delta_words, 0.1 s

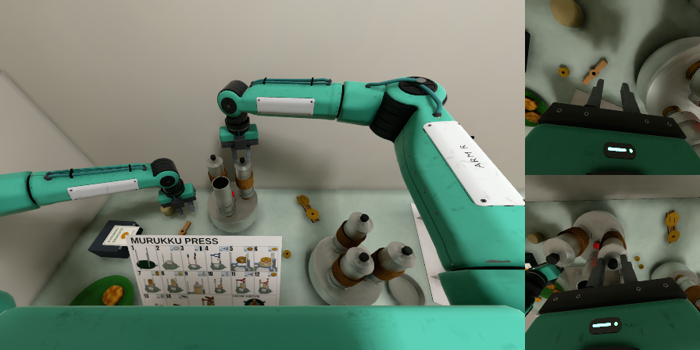R -70 404 448, 1 100 0, 99 -1 15, 30. L -295 594 364, 0 100 0, 95 0 32, 33. Base. Head 0 47. Camera 718, 0 73 68, 100 0 0

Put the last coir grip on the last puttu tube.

R right 1 up 12 near 1 L up 15 B500500500
